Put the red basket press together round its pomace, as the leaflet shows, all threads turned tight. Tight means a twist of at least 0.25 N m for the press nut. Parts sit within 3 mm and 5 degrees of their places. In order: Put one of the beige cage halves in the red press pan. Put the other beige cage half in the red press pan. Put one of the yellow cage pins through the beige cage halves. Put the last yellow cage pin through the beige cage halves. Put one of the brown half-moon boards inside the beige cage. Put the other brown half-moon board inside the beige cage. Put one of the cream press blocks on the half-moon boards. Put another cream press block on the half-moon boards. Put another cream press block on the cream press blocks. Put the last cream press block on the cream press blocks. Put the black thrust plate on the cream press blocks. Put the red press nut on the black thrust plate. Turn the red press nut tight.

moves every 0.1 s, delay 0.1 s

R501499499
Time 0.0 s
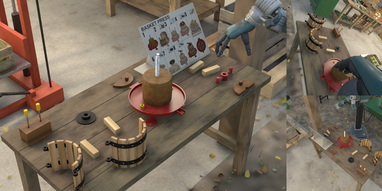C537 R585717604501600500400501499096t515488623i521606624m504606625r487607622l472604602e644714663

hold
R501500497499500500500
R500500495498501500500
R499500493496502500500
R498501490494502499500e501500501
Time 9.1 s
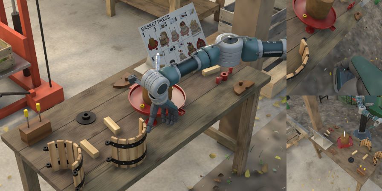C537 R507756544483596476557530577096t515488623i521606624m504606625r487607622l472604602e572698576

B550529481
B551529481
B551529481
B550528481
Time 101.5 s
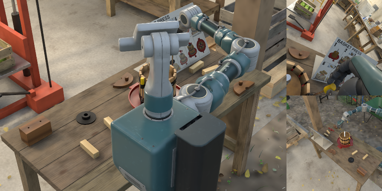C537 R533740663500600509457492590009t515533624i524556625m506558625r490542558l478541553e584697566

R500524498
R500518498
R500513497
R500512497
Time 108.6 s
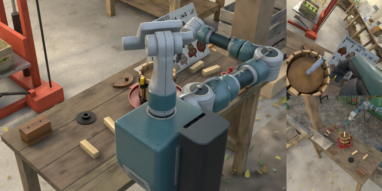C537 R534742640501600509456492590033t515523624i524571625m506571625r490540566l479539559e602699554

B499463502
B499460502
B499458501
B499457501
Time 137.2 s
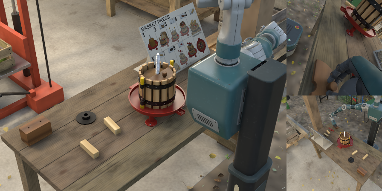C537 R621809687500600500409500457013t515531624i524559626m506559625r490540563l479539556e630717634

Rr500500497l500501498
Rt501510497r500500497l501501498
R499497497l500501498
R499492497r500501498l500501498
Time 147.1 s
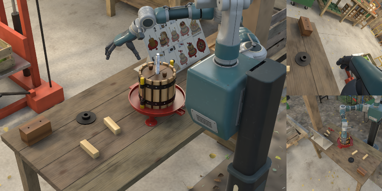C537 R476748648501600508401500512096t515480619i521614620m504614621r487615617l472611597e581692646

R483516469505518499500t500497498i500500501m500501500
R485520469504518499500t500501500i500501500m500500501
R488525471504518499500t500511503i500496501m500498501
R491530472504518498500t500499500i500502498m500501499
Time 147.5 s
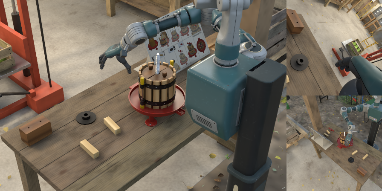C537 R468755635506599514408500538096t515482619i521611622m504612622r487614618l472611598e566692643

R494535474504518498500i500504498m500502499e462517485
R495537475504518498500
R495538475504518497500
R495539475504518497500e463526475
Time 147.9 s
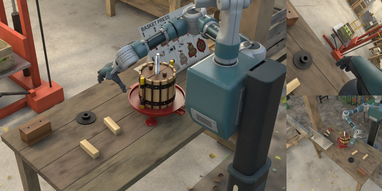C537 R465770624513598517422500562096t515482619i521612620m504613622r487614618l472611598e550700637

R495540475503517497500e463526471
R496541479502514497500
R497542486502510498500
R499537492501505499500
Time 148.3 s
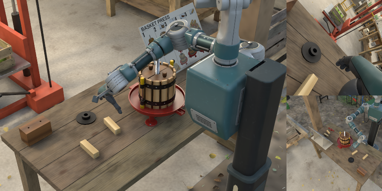C537 R463786615522596517438500578096t515481619i521612620m504613622r487614618l472611598e535711626

R500529496
R500518499
R500507499500500500500
R500501499
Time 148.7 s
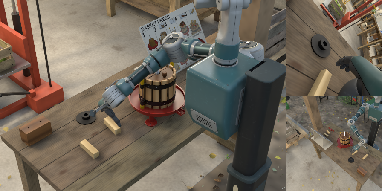C537 R463801612525596516443501582096t515481619i521612620m504613622r487614618l472611598e532721620

hold
hold
R501504499
R501510499501500501500e497503496
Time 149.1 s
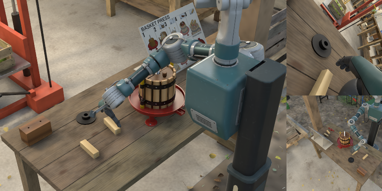C537 R463802612525596516443501582096t515481619i521612620m504613622r487614618l472611598e532721620

R500515499
R500516499
R500515499
R500512499
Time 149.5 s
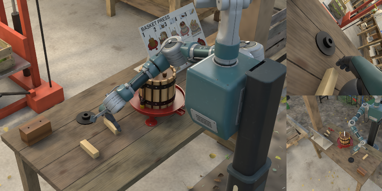C537 R463809612524596517444500583096t515481619i521612620m504613622r487614618l472611598e531723619

R500507499
hold
hold
Rt500502501i500498501m500497501r500497502l500497502
Rt500508504i500493504m500492503r500491504l500492505
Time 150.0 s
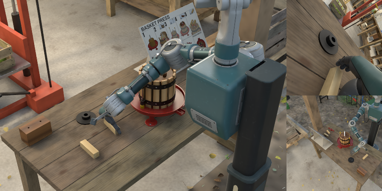C537 R463811612524596517443499582096t515481619i521612620m504613622r487614618l472610598e531726617

Rt500511505i500490505m500488503r500487503l500490507
Rt500510504i500489504m500490503r500488502l500491506
Rt500508502i500498501m500491501r500489500
Rt500503501m500498501r500498500l501498501
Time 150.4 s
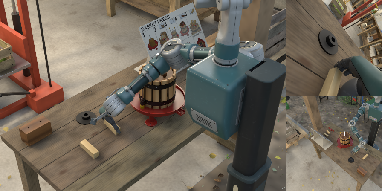C537 R463811612524596517443499582096t515489623i521605624m504603625r487601621l472601604e531726617

Rt500515503i500494502m500495501
Rt500526504i500486504m500492501
Rt501530503i499484504m500490500
Rt501532503i499480504m500486499r500499500
Rt501533504m500486500r500496500l500497501
Ri500481504
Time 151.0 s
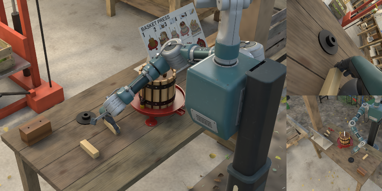C537 R463811612524596517443499582096t515491624i521605624m504602625r487599621l473598605e531726617

hold
R501500499
R501495500
R502488500
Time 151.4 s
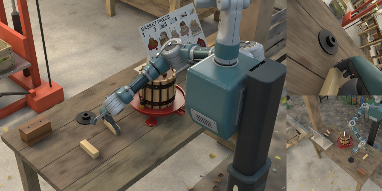C537 R463811612524596517443500583096t515490624i521604625m504602625r487595621l473592608e531726617

R504481500
R506476501
R510471504500499500500e508480515
R514467505e511476518
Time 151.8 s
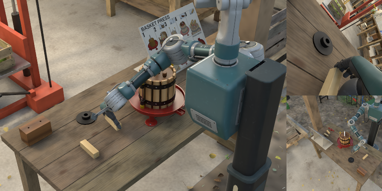C537 R464804613524596517443499582096t515490624i521604625m504602625r487595621l473592608e533722621

R517463506500499500500e515474520
R519458507500498500500
R520455508
R520454508500499500500
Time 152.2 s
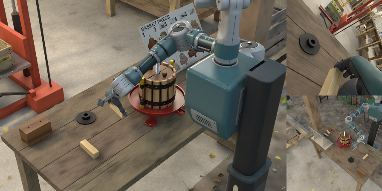C537 R471788616523596517441499581096t515490624i521604625m504602625r487595621l473592608e540710630

R520454507500498500500e522471516
R520454507500498500500
R520453508500497500500
R521454509500496500500e529473512
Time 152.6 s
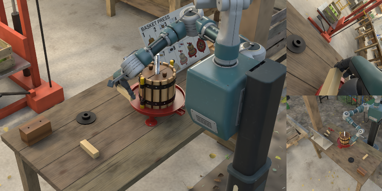C537 R480768619521596518439499579096t515490624i521604625m504602625r487595621l473592608e550698637

R524458512499496500500e536474513
R528464516499495500500e543480513
R532477524500494500500e551490513
R534490529500495501500e556497511
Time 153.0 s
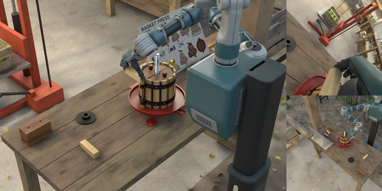C537 R491749625519596518434499575096t515490624i521604625m504602625r487595621l473592608e567687643

R531501528500497501500
R525508522500498500500t500533503
R516511515
R510510509
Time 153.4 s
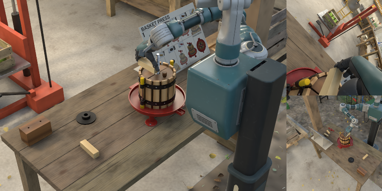C537 R504748637517597519430498571096t515491624i521604625m504602625r487595621l473593608e588688646

R504506503
R502502500
R500500498500500500500
hold
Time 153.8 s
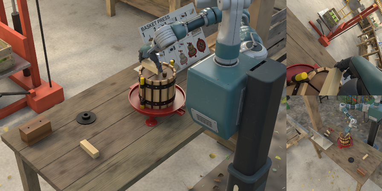C537 R507752640517597519430498571096t515491624i521604625m504602625r487595621l473593608e591690646

hold
R500499499
R501502500499500500500
R504506502498500501500
R505511502498500501500
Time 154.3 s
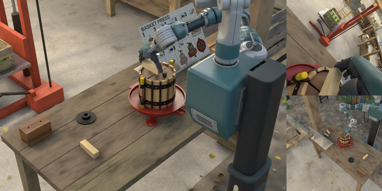C537 R507752640517597518429499571096t515491624i521604625m504602625r487595621l473593608e592690646

R503516501498500500500
R501516499
R500513498e501503501
R500508498
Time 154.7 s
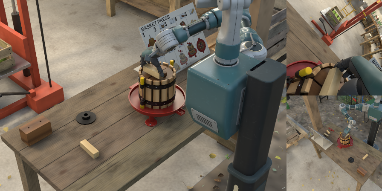C537 R509758641517597516429501571096t515491624i521604625m504602625r487595621l473593608e594694646

hold
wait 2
Rt499524503i500486503m501489500
Rt500508502i500495501m500496500l500501500
Rt500499500i500501500m500501500r500501500
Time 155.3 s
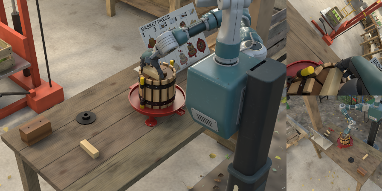C537 R509760641516597516429500571096t515491624i521604625m504602625r487595621l473593608e593694646

Ri500502500r500502500
Rt501500500i500502500m500502501r500503500l500502499
Rt500499500i500501500m500502500r500503500
Rt500496498i500504498m500505499r500507500l500506497
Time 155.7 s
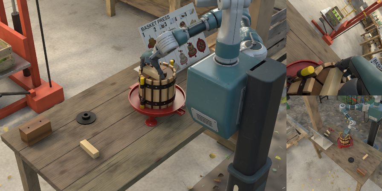C537 R509761641517597516429500571096t515488623i521607624m504604625r487597621l473595607e594694646

Rt500494497i500506497m500505498r500513498l499509495
Rt500497498i500503498l500508496
Ri500499500l499508495
hold
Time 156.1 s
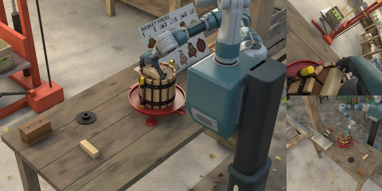C537 R509761641517597516429500571096t515483620i521611621m504609623r487610620l472605602e594694646

hold
Rl500502499
Rt500501500
hold
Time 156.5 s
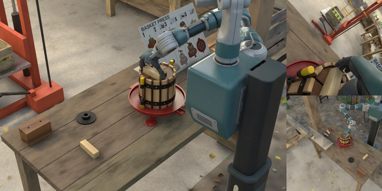C537 R509761641517597516429500571096t515484621i521609622m504610623r487611620l472606601e594694646

R500495499l499502499
R500490499
R499485498
R499483497
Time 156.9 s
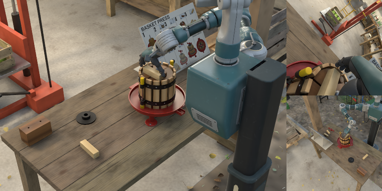C537 R509759641516597516429500571096t515485621i521609622m504610623r487611620l472608600e594693646

R497480495
R496479494
R495482494
R496486496
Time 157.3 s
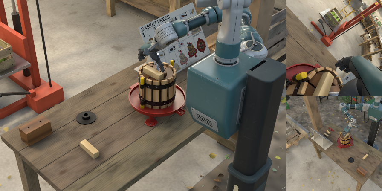C537 R508750640516597516429500571096t515485621i521609622m504610623r487611620l471608600e593690646

R499493497
hold
R500499499
hold
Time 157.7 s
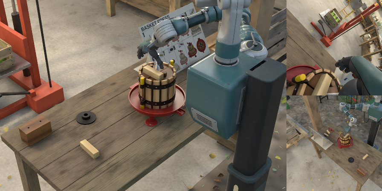C537 R507747639516597516429501571096t515485621i521609622m504610623r487611620l471608600e592688646

hold
hold
R508500506500503501500t500499500m500501500e511498499
R517501515499508502500t500498499i500501499m500502499r500501499l500501499
R527502524498512502500
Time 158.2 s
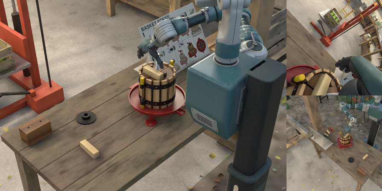C537 R508747640516597516431500572096t515484621i521609622m504610623r487611620l471608600e594688646

R533503531498515502500i500502499r500502499l500502498
R536505535498518503500l500502498
R535506537498519503500t500499499i500502499m500501499e534505493
R533509538499518503500
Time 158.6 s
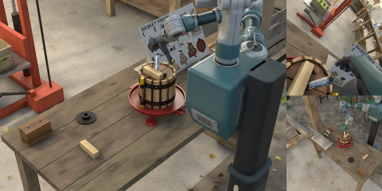C537 R522749653515599509448500586096t515483620i521611621m504611622r487612618l472607601e608691644

R531511538499518504500
R529515538499518504500l500502498
R527517538500518504500t500499500m500501500r500501500l499504497
R524520538500518504500
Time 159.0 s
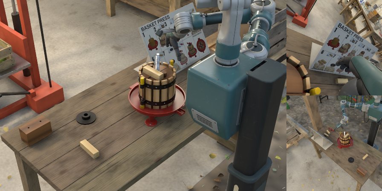C537 R534753668511599503471500596096t515482619i521612620m504612622r487613618l473606601e620694641

R522521539500518503500e502504499
R520523540500518503500l500503498
R520523539501519504500
R521524538501519504500l499504497
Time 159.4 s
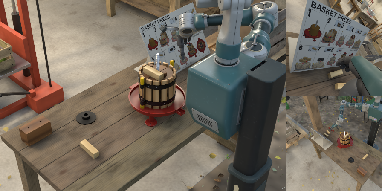C537 R545762686506600500498501600096t515481619i521612620m504613622r487614618l472607600e621697640

R521523538502518504500l499502498
R521523538502518504500
R521522538502518504500e485507505
R522522538502518504500e481507506
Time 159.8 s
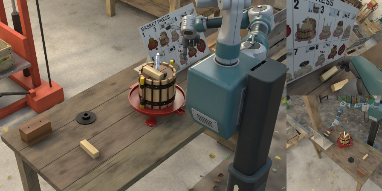C537 R555774705499600500529500596096t515481619i521612620m504613622r487614618l472608600e618701642

R522521537503518503500
R522522536503518503500
R521524535503517503500
R516530527502514502500l500502498
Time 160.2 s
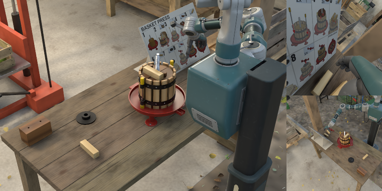C537 R564783720495600503551500586096t515481619i521612620m504613622r487614618l472608600e610705644

R510535517502509501500
R504531507502504501500
R501523500
R501512498l499502498
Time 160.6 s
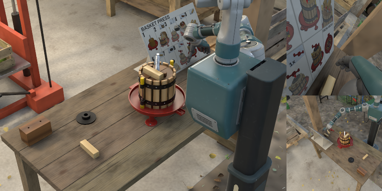C537 R570798732492599507566500575096t515481619i521612620m504613622r487614618l473607601e598715644

R500503498
hold
hold
hold
hold
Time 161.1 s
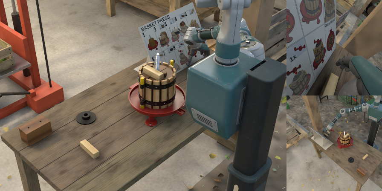C537 R570802732493599507566499575096t515481619i521612620m504613622r487614618l473606601e597717644

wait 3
R502506496500501500500
R504514494
R504518495
R502518497
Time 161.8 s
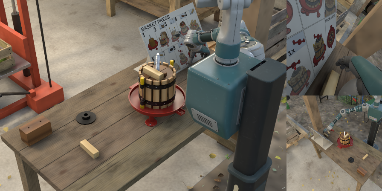C537 R571806731493599507567500575096t515481619i521612620m504613622r487614618l473606601e596719644

R500511498
hold
R500498498
Rt500503502i500498502m500497502r500495502l499497502
Rt500508504i500493504m500491504r500490503l499493504
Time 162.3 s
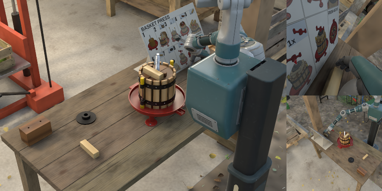C537 R572810730493599507567500575096t515481619i521612620m504613622r487613618l473606601e594722643

Rt500512505i500488505m500488504r500487503l500490505
Rt500512503i500486503m500488501r500490501l500496502
Rt500510501i500495501m500489500r500490500l500497501
Rt500504501i500502499m501500500r500501500l499506497
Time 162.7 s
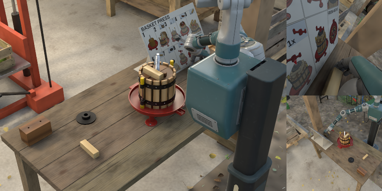C537 R572810731493599507567500575096t515489623i521602625m504602625r487599621l473594607e594722643

Rt500517504i499498501m500499501r500503500
Rt500529504i499489503m500494501
Rt500529504i499485504m500490501
Rt501530503i500481505m500486501r500499500l499503499
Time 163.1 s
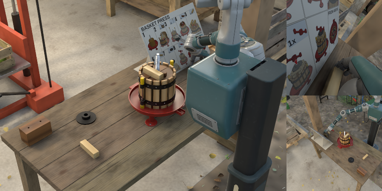C537 R571810730493599507567500575096t515494625i521605624m504604625r487601621l473596606e594722643

Rr500497500l499501499
Rt500529503
hold
R500499498
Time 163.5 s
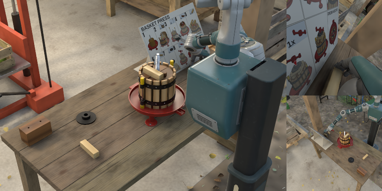C537 R572810731493599508567499574096t515492624i522605625m504603626r487598621l472597606e594722643

R499494497e499495501
R499487496499499501500
R497481491499496501500
R494478485500493500500
